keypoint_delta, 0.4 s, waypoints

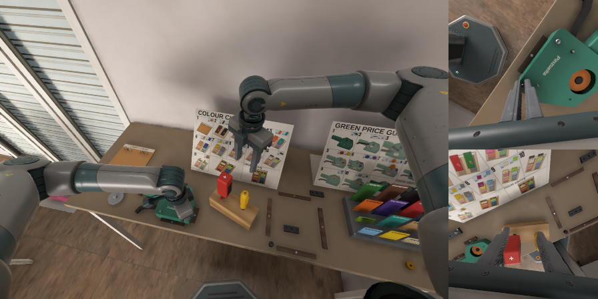R 72 503 379, 0 100 0, 67 0 -74, 58. L -147 708 274, 0 100 1, -53 0 85, 8. Base. Camera 763, 0 76 65, 100 0 0

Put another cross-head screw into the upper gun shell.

R499500500 L498503503503500492495499505 B500500500
